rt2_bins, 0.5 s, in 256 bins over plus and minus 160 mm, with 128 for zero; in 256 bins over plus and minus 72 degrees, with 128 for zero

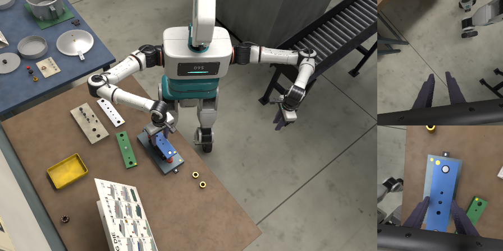R 418 -203 126, 1 0 -100, 52 -85 0, 56. L 401 380 182, 0 0 -100, -100 -1 0, 29. Base. Camera 1131 -227 1453, -51 11 -86, 10 99 7

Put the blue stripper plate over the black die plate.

0 128 128 89 128 128 128 168 128 128 128 128 128 128 197 128 128 128
